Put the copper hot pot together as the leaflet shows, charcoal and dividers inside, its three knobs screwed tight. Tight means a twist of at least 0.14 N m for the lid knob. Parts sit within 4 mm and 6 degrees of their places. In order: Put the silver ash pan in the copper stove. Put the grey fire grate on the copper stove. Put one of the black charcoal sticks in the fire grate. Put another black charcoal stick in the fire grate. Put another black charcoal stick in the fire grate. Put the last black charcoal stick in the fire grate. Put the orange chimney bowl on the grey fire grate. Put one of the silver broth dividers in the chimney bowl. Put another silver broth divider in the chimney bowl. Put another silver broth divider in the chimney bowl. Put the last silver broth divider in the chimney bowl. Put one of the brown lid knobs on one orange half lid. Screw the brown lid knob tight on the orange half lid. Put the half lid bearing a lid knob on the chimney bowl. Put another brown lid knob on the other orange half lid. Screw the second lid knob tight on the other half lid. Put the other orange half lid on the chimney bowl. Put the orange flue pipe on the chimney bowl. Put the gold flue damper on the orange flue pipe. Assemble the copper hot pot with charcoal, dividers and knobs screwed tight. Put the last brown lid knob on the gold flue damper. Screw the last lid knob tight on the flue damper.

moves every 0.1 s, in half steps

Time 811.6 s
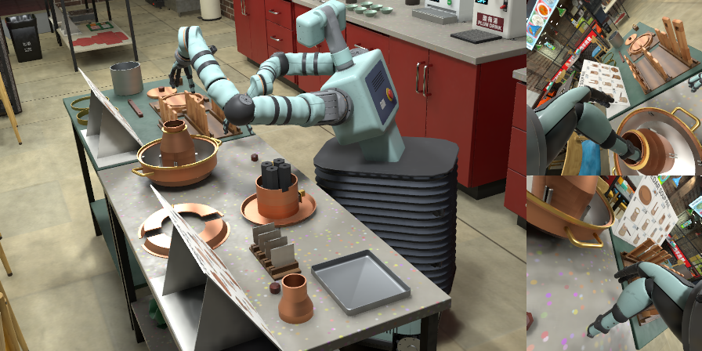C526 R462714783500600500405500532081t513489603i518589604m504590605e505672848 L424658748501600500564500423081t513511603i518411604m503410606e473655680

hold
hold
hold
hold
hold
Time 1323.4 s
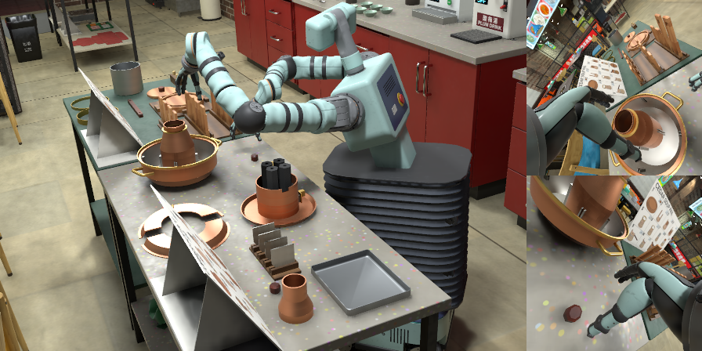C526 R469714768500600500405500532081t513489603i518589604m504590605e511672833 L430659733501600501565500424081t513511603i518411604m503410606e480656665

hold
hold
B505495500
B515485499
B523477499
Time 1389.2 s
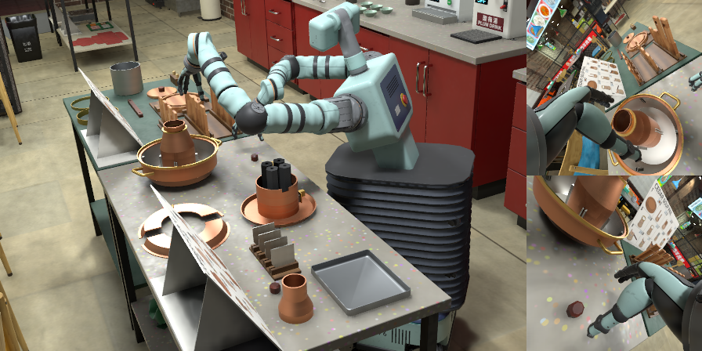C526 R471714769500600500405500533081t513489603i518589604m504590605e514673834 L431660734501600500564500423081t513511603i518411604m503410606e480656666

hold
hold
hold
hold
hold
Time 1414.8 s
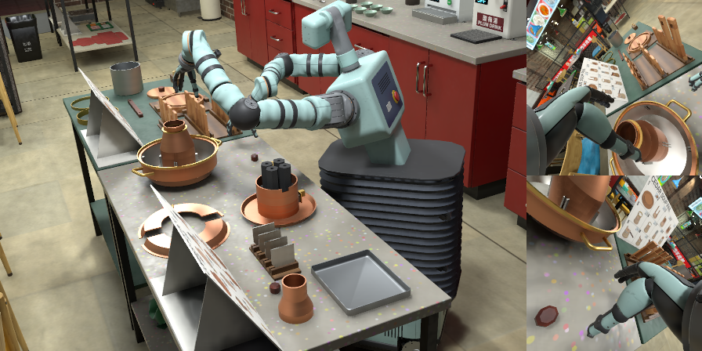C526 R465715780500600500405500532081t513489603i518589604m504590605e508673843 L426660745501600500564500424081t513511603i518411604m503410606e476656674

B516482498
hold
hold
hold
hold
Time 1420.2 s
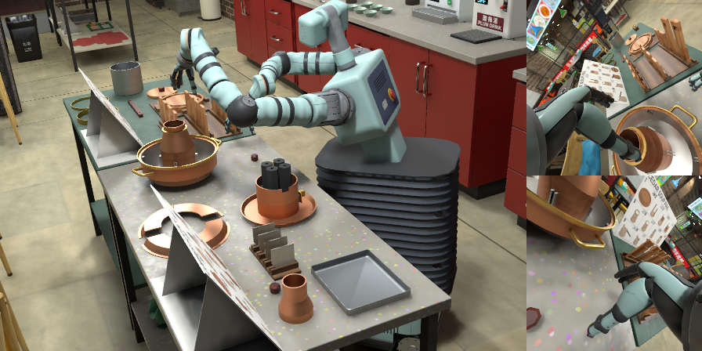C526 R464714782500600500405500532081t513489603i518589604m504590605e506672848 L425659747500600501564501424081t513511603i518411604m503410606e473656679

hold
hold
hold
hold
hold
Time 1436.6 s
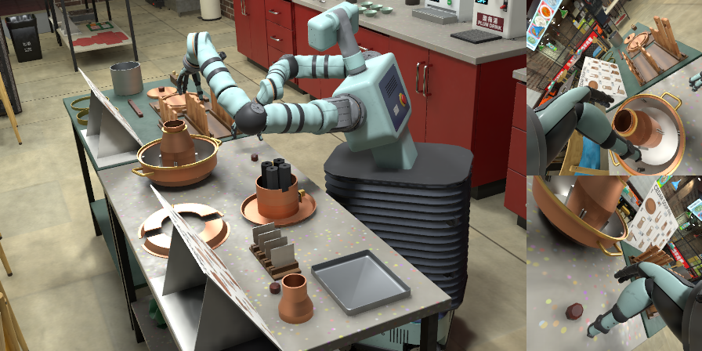C526 R470713768500600501405499532081t513489603i518589604m504590605e512672834 L431659732500600501564501423081t513511603i518411604m503410606e479656666

hold
hold
hold
hold
hold
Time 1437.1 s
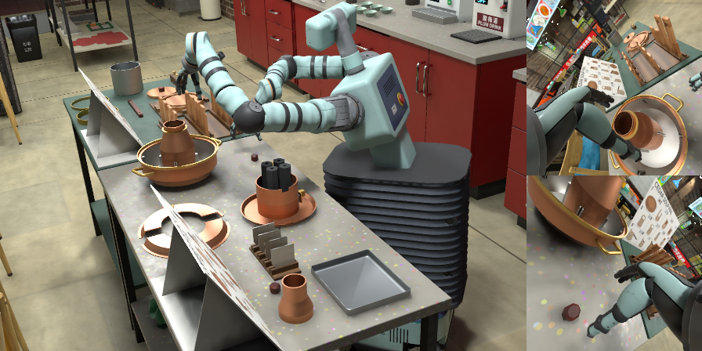C526 R470714769500600500405500532081t513489603i518589604m504590605e512672834 L430660734500600501564500423081t513511603i518411604m503410606e479656666

hold
hold
hold
hold
hold
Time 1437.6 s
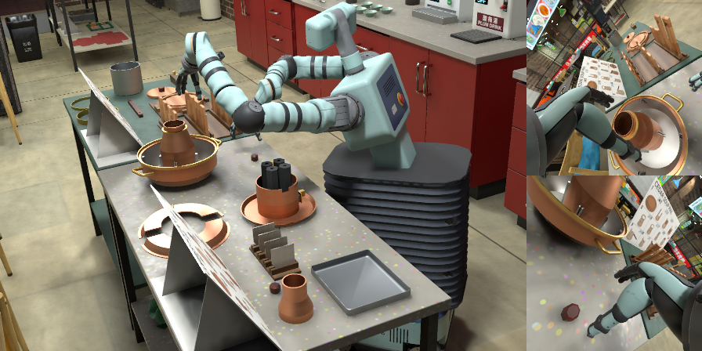C526 R469714770500600500405500533081t513489603i518589604m504590605e512672834 L430660735501600501564500423081t513511603i518411604m503410606e479656666

hold
B501499500
B508492500
B518482501
B525476501
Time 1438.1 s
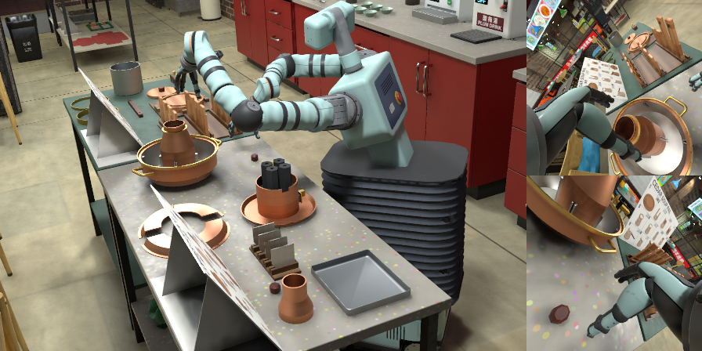C526 R468714773500600501405500532081t513489603i518589604m504590605e510672839 L429660738500600501564501423081t513511603i518411604m503410606e477656671

B524476501
B516484500
hold
hold
hold
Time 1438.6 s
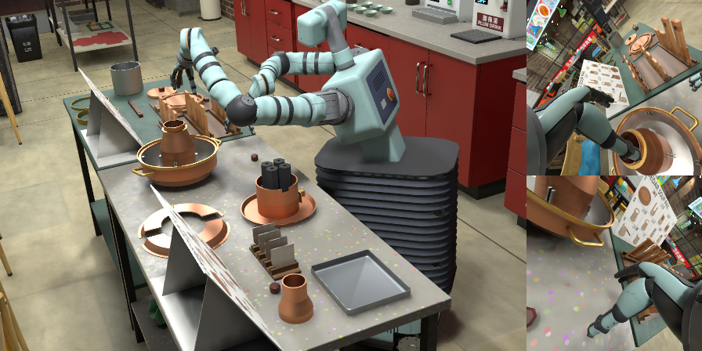C526 R464714783500600500405500532081t513489603i518589604m504590605e506672848 L425659748500600501564500424081t513511603i518411604m503410606e474656679

hold
hold
hold
hold
hold
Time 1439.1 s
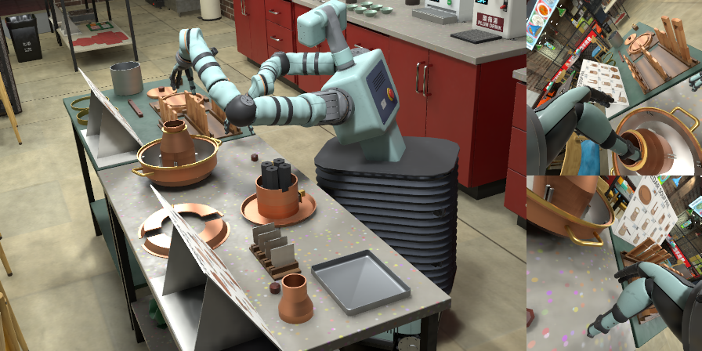C526 R463714784500600500405500532081t513489603i518589604m504590605e506672848 L424660748501600501564500423081t513511603i518411604m503410606e473656680

hold
hold
hold
hold
hold
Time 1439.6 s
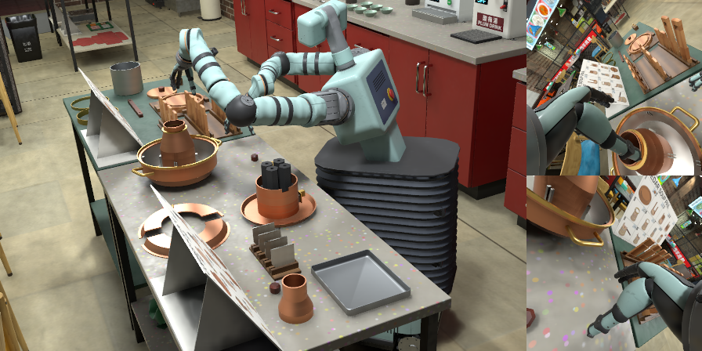C526 R463714783500600500405500532081t513489603i518589604m504590605e506672848 L424660748501600501564500423081t513511603i518411604m503410606e473656680

hold
hold
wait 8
B498502500
B489511501
B479521501
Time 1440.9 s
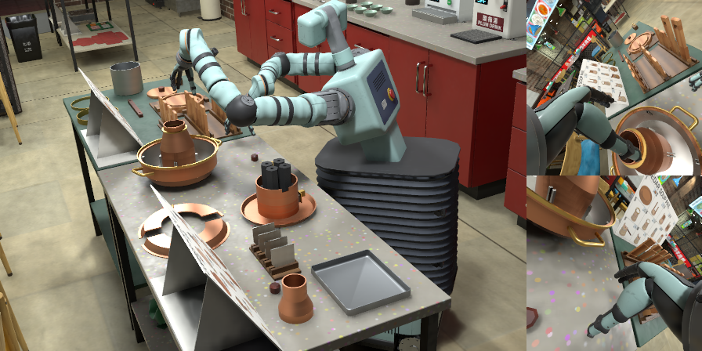C526 R464715782500600499405501532081t513489603i518589604m504590605e507672845 L425660747501600500564499424081t513511603i518411604m503410606e475656677

B475525501
B477522502
B486514501
hold
hold
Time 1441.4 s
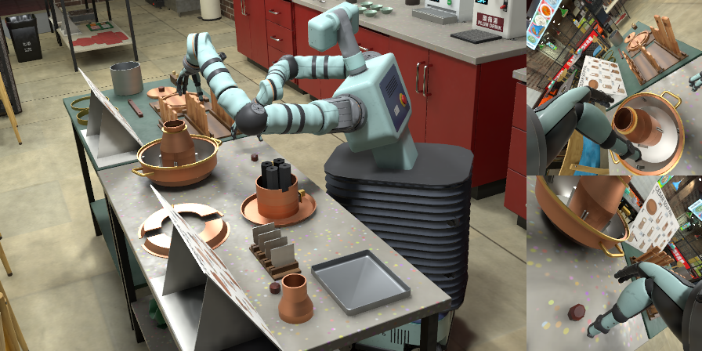C526 R470714767500600501405499532081t513489603i518589604m504590605e512673834 L431659731500600501565501424081t513511603i518411604m503410606e479656665

hold
hold
hold
hold
hold
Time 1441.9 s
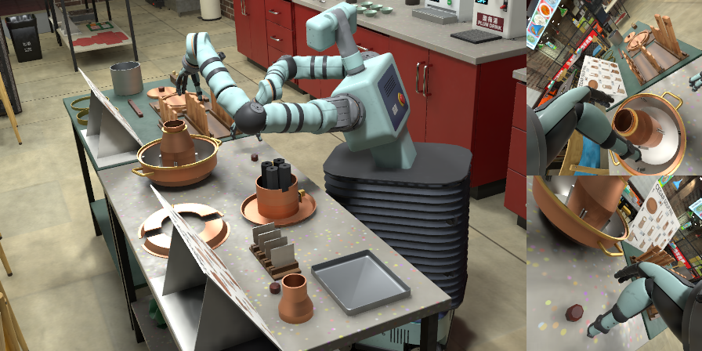C526 R470714768500600500405500532081t513489603i518589604m504590605e512672833 L431660732500600501565500424081t513511603i518411604m503410606e480656665

hold
hold
hold
hold
hold
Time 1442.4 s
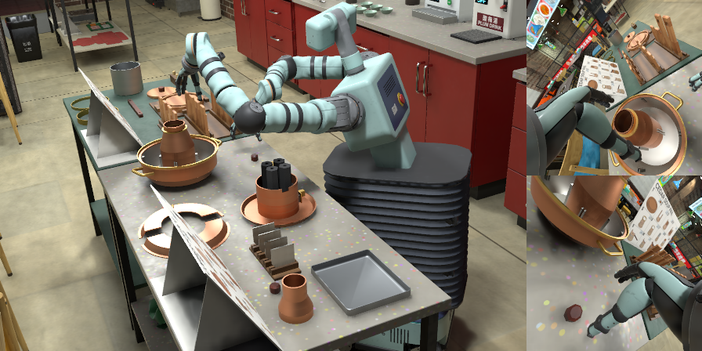C526 R469714768500600500405500532081t513489603i518589604m504590605e512672833 L430660733500600501565500424081t513511603i518411604m503410606e480656665

hold
B506494500
B516484499
B522476498
B523476498
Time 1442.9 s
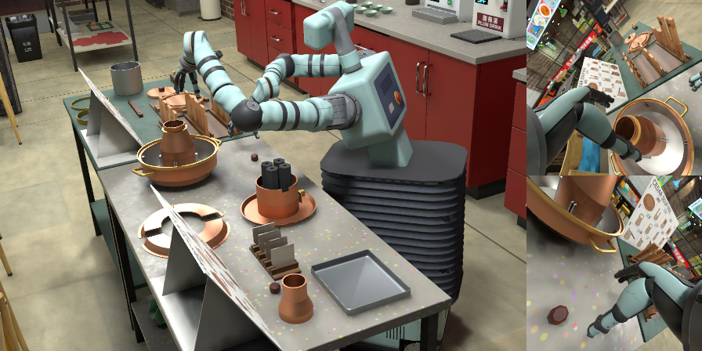C526 R466714776500600500405500532081t513489603i518589604m504590605e509673842 L427660741501600501564500424081t513511603i518411604m503410606e476656674

B517483499
hold
hold
hold
hold
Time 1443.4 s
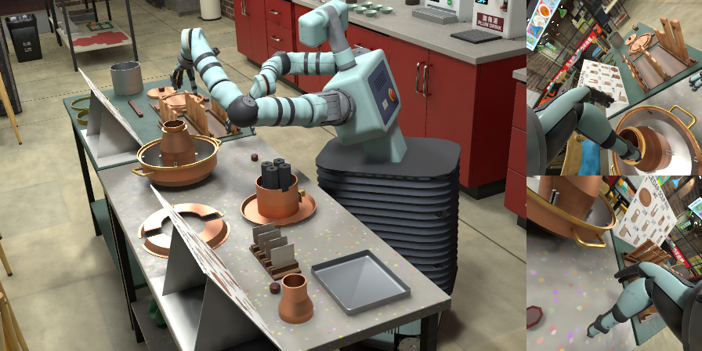C526 R465714781500600500405500532081t513489603i518589604m504590605e507672847 L426659746500600501564501424081t513511603i518411604m503410606e475656678

hold
hold
hold
hold
hold
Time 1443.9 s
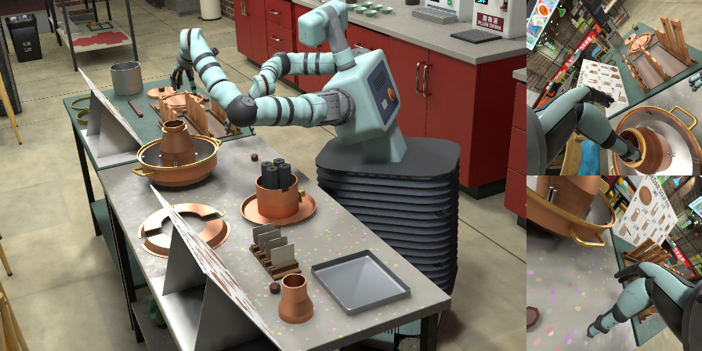C526 R464714782500600500405500532081t513489603i518589604m504590605e507672847 L425660747501600501564500423081t513511603i518411604m503410606e474656679

hold
hold
hold
hold
hold
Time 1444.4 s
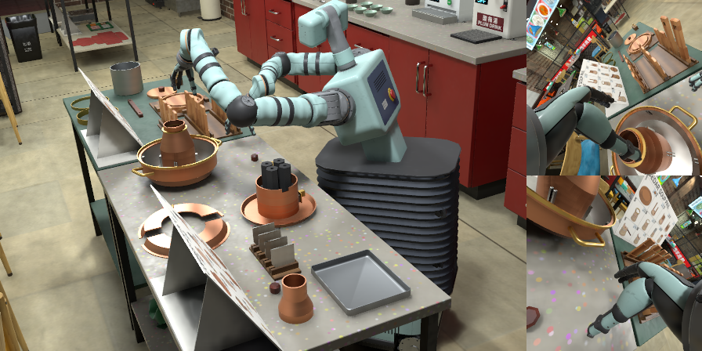C526 R464714782500600500405500532081t513489603i518589604m504590605e507672847 L425660747501600501564500423081t513511603i518411604m503410606e474656679

hold
hold
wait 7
B494505500
B484513500
B477520499
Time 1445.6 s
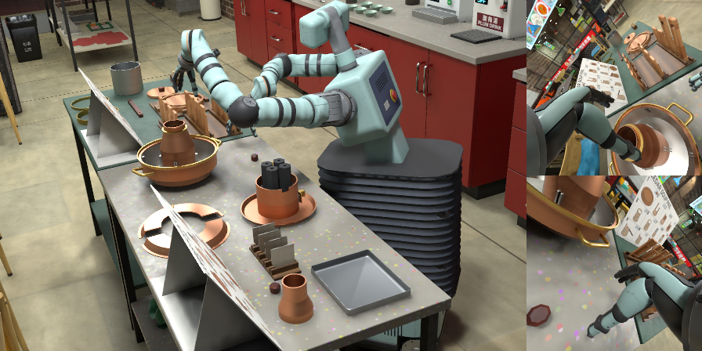C526 R466715778500600499405501532081t513489603i518589604m504590605e509672843 L427660743501600500564499423081t513511603i518411604m503410606e476656675

B476521500
B483515500
hold
hold
hold
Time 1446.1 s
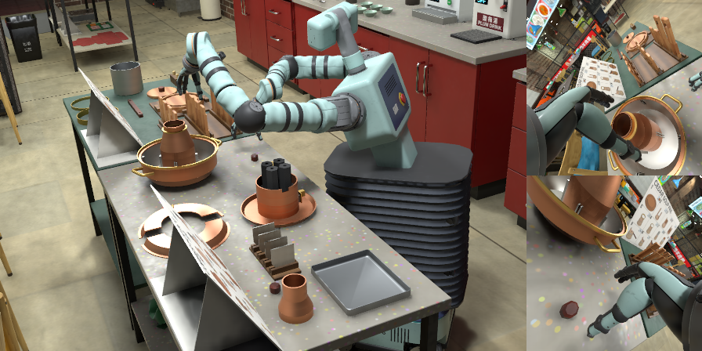C526 R470715771500600499405501533081t513489603i518589604m504590605e513673836 L430661737501600500564499423081t513511603i518411604m503410606e480656668

hold
hold
hold
hold
hold
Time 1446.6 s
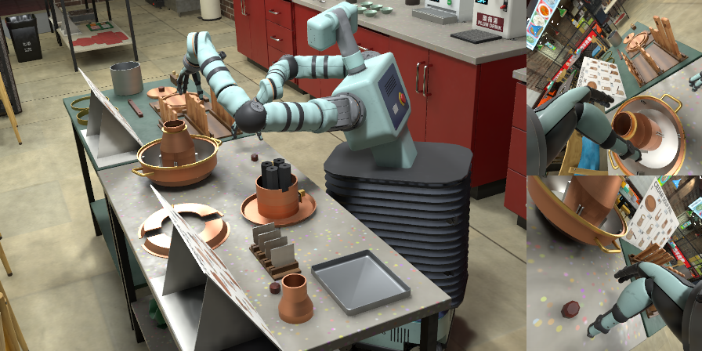C526 R470714770500600500405500532081t513489603i518589604m504590605e513672835 L431660735501600501564500423081t513511603i518411604m503410606e480656667

hold
hold
hold
hold
hold
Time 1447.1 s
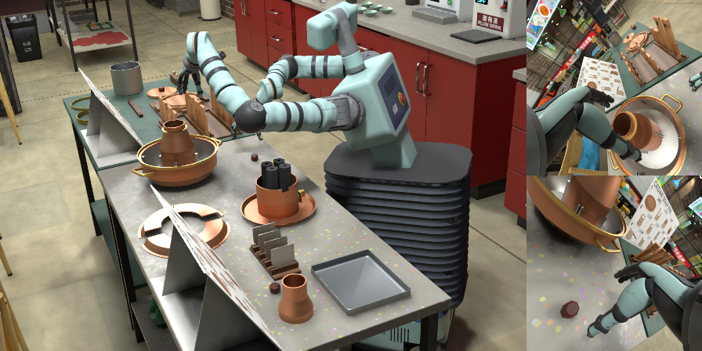C526 R470714770500600500405500532081t513489603i518589604m504590605e513672835 L431660735501600501564500423081t513511603i518411604m503410606e480656667

B504497500
B514489500
B524482500
B527480500
B522483500
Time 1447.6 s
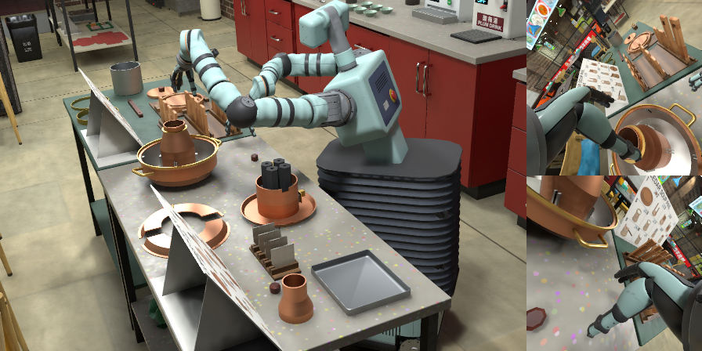C526 R463715783500600499405501533081t513489603i518589604m504590605e507673845 L424661748501600500564499423081t513511603i518411604m503410606e474656677

B511492500
hold
hold
hold
hold
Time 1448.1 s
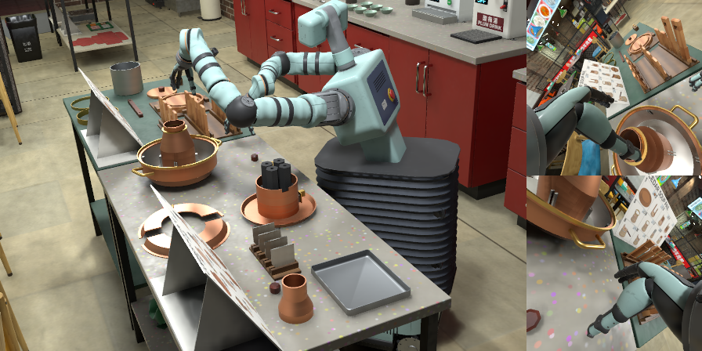C526 R463714782500600500405500532081t513489603i518589604m504590605e505672847 L424660747500600501564500423081t513511603i518411604m503410606e473656679

hold
hold
hold
hold
hold
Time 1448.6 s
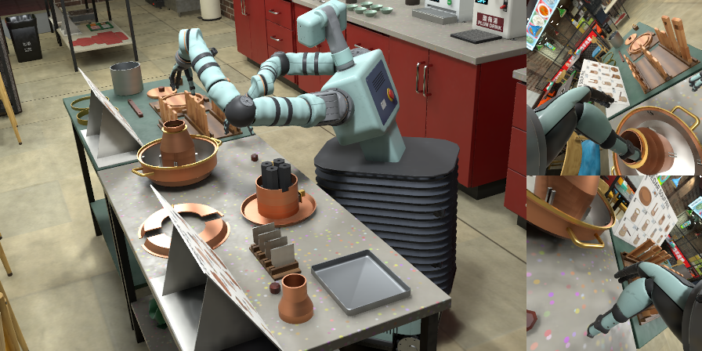C526 R463714783500600500405500532081t513489603i518589604m504590605e505672847 L424660748500600501564500423081t513511603i518411604m503410606e473656679

hold
hold
hold
hold
hold
hold
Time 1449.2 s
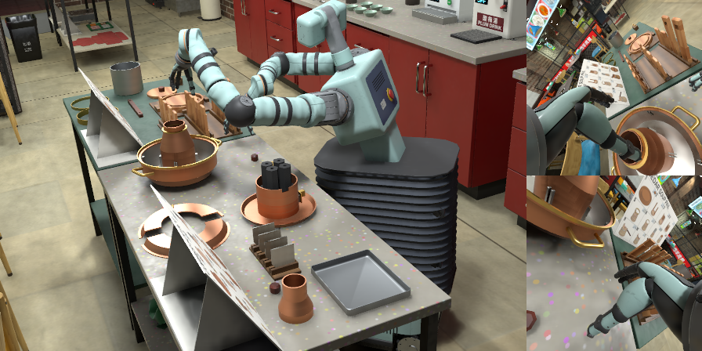C526 R463714783500600500405500533081t513489603i518589604m504590605e505672848 L423660748501600501564500423081t513511603i518411604m503410606e473656679

hold
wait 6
B497502500
B488509500
B478518501
B472523501
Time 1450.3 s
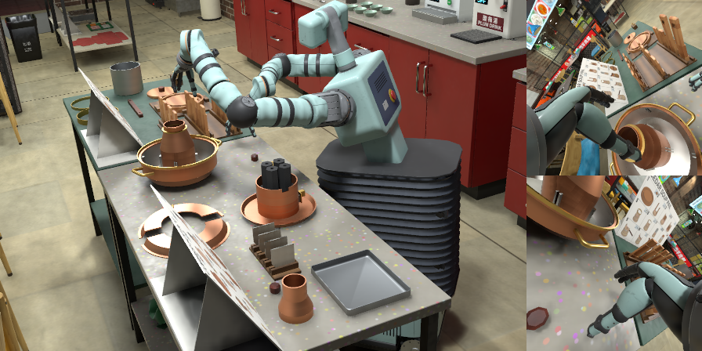C526 R466715778500600499405501532081t513489603i518589604m504590605e508672842 L426660743501600500564499423081t513511603i518411604m503410606e476656673

B474521501
B484513501
hold
hold
hold
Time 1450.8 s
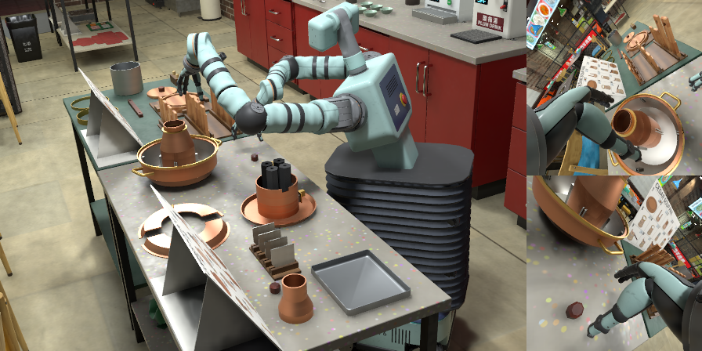C526 R470715769500600500405500532081t513489603i518589604m504590605e513673834 L431660734501600500564500424081t513511603i518411604m503410606e480656666

hold
hold
hold
hold
hold
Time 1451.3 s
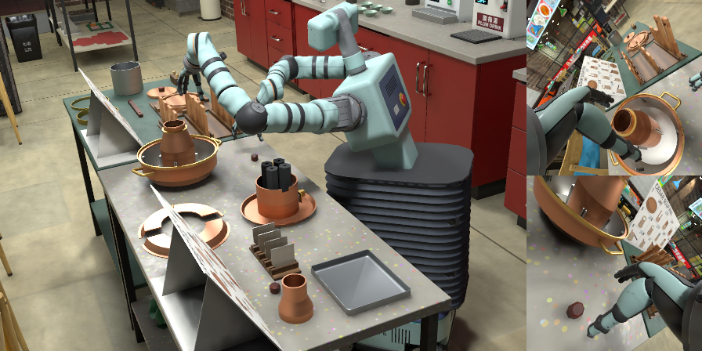C526 R470714768500600500405500532081t513489603i518589604m504590605e513672833 L431660733500600501565500424081t513511603i518411604m503410606e481656665

hold
hold
hold
hold
hold
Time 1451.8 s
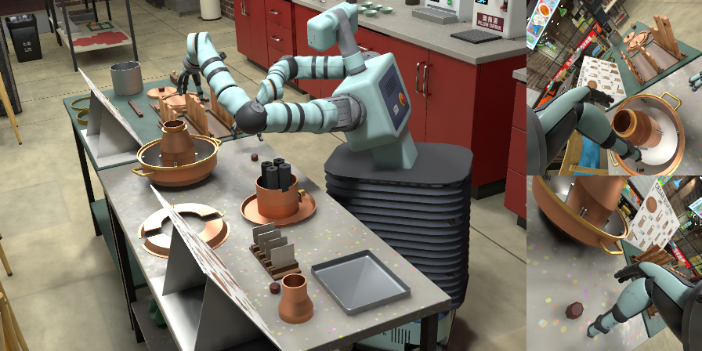C526 R470714768500600500405500532081t513489603i518589604m504590605e513672833 L431660733500600501565500424081t513511603i518411604m503410606e481656665

hold
hold
B506494500
B517484499
B525477499
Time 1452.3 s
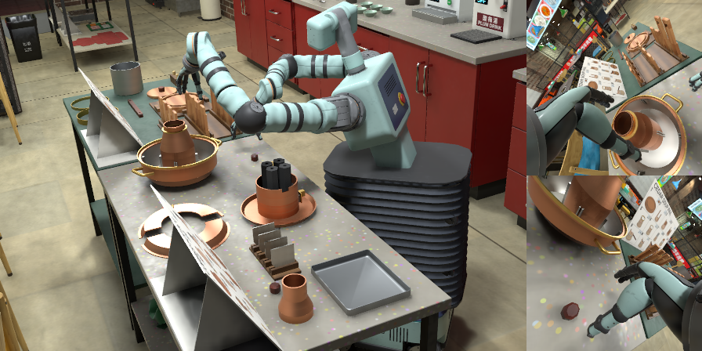C526 R470714770500600501405500532081t513489603i518589604m504590605e511672838 L431659734500600501565501424081t513511603i518411604m503410606e478656670

B527475499
B521480499
B510491500
hold
hold
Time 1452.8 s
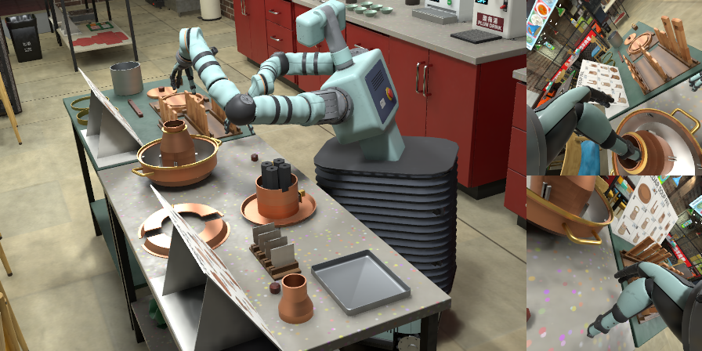C526 R464714784500600500405500532081t513489603i518589604m504590605e506672848 L424660749500600500564500423081t513511603i518411604m503410606e474656680

hold
hold
hold
hold
hold
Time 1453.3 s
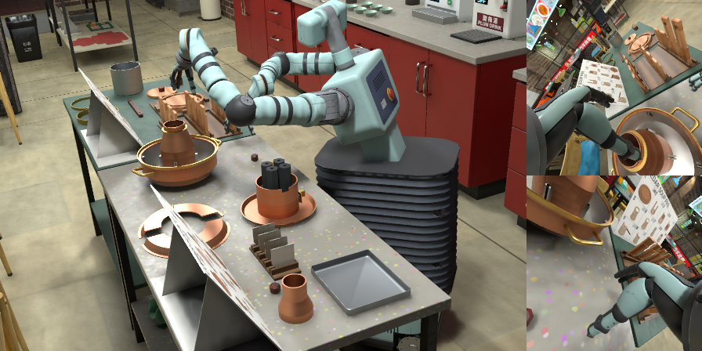C526 R463714784500600500405500533081t513489603i518589604m504590605e506672848 L424660749501600500564500423081t513511603i518411604m503410606e474656680

hold
hold
hold
hold
hold
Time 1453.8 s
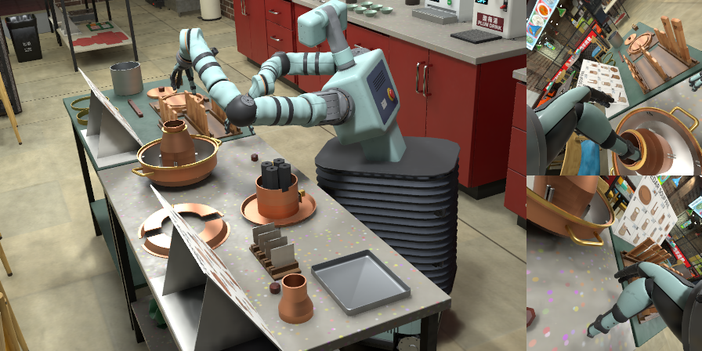C526 R464714784500600500405500532081t513489603i518589604m504590605e506672848 L424660749501600500564500423081t513511603i518411604m503410606e474656680

hold
hold
hold
hold
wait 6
B498502500
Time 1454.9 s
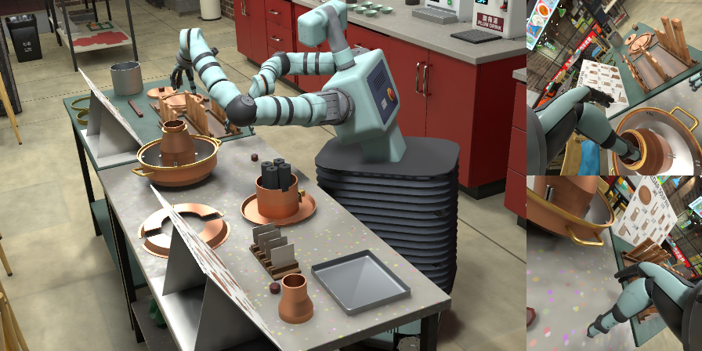C526 R464714784500600500405500532081t513489603i518589604m504590605e506672848 L424660748501600501564500423081t513511603i518411604m503410606e474656680

B491510500
B482521500
B477527500
B479525501
B487516501
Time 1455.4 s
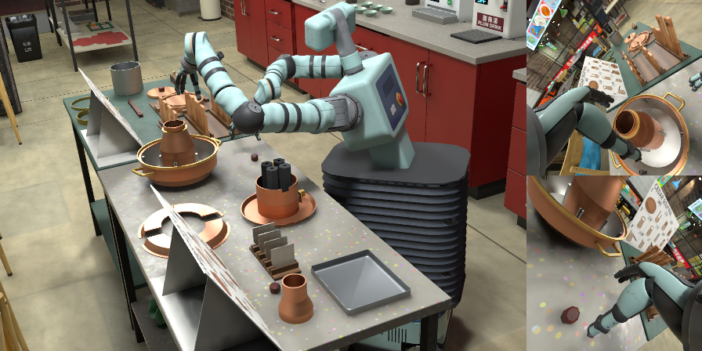C526 R468714769500600501405500532081t513489603i518589604m504590605e510672835 L429659733500600501564501424081t513511603i518411604m503410606e478656666

hold
hold
hold
hold
hold
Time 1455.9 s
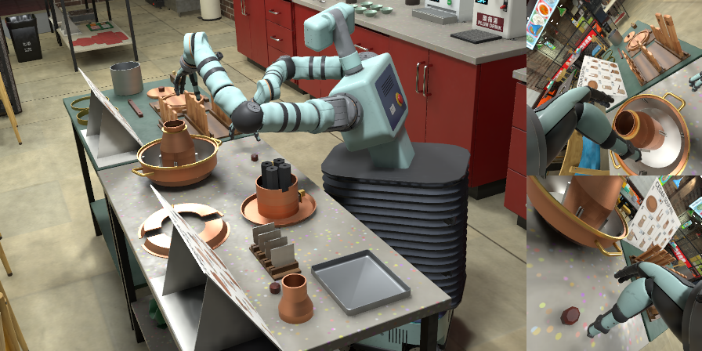C526 R468714769500600500405500532081t513489603i518589604m504590605e511672833 L429660734501600500564500424081t513511603i518411604m503410606e478656665

hold
hold
hold
hold
hold
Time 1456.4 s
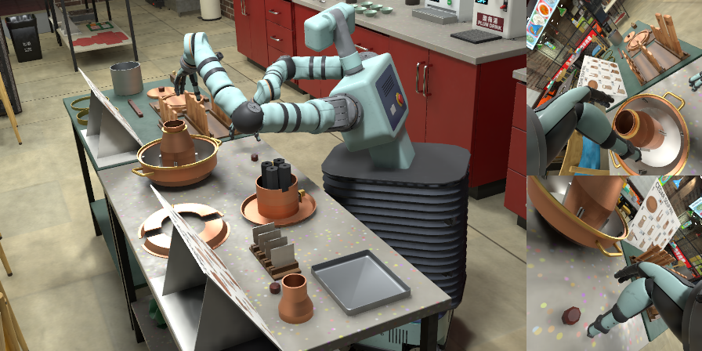C526 R468714769500600500405500532081t513489603i518589604m504590605e511672833 L429660734501600500564500424081t513511603i518411604m503410606e478656665

hold
hold
B501499500
B506493500
B515483500
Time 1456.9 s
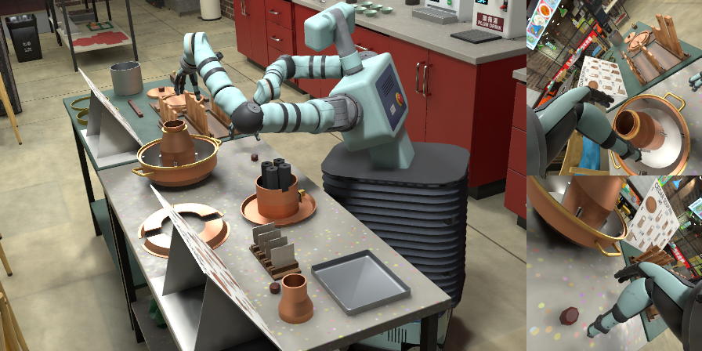C526 R468714770500600500405500532081t513489603i518589604m504590605e510672835 L428660735500600501564501424081t513511603i518411604m503410606e478656667

B523475500
B523474500
B517481500
hold
hold
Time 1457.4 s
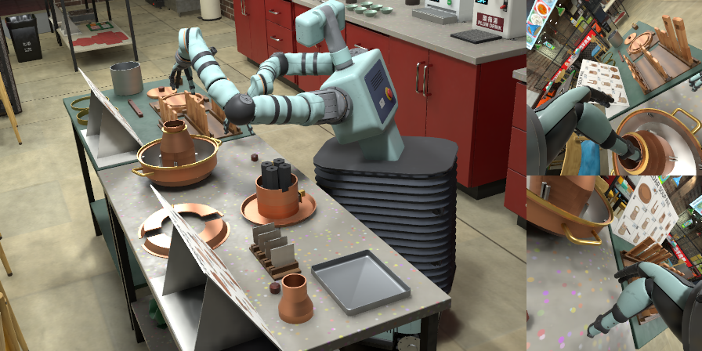C526 R463715785500600499405501532081t513489603i518589604m504590605e505672848 L423660750501600500564499424081t513511603i518411604m503410606e473656679

hold
hold
hold
hold
hold
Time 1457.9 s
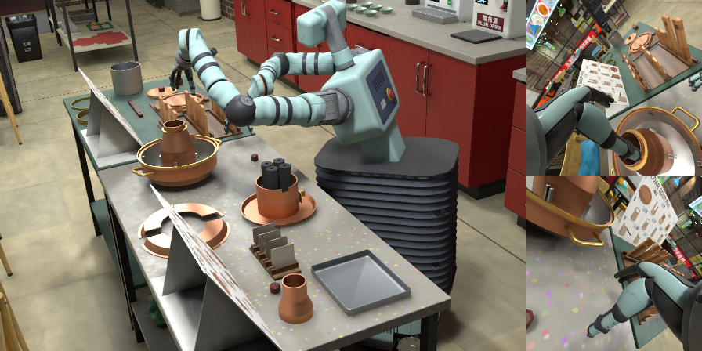C526 R463715784500600500405500532081t513489603i518589604m504590605e506672848 L424660749501600500564500424081t513511603i518411604m503410606e473656680

hold
hold
hold
hold
hold
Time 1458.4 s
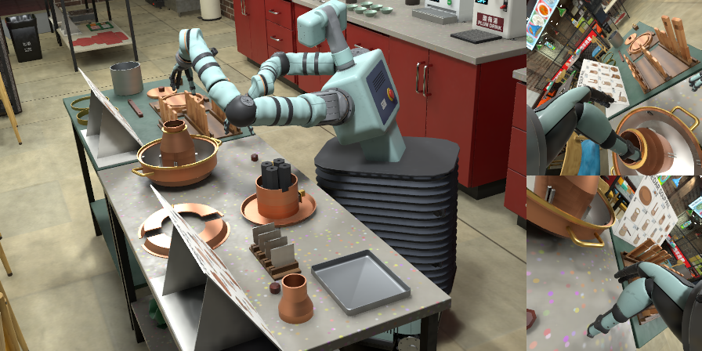C526 R463714783500600500405500532081t513489603i518589604m504590605e506672848 L424660748501600500564500424081t513511603i518411604m503410606e473656680

hold
hold
hold
hold
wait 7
B498502500
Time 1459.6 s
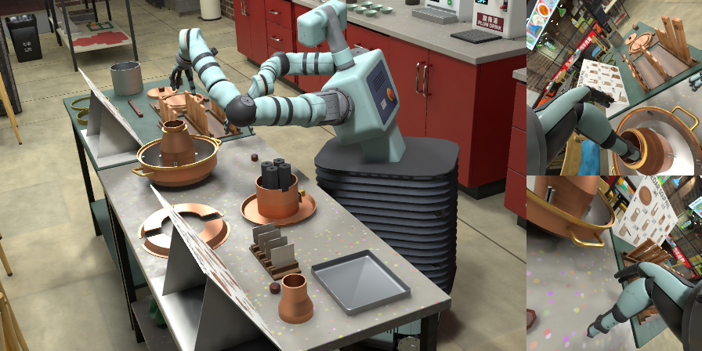C526 R463714783500600500405500532081t513489603i518589604m504590605e506672848 L424660748501600501564500424081t513511603i518411604m503410606e473656679

B490509500
B480518499
B475524499
B476523500
B485514500
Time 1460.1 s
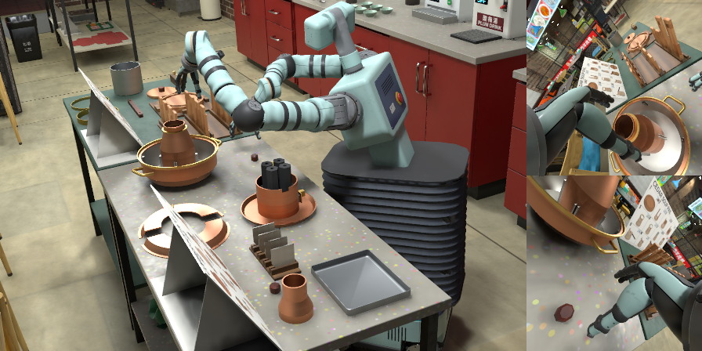C526 R469714770500600500405500532081t513489603i518589604m504590605e511672835 L430659734500600501564501423081t513511603i518411604m503410606e479656667

hold
hold
hold
hold
hold
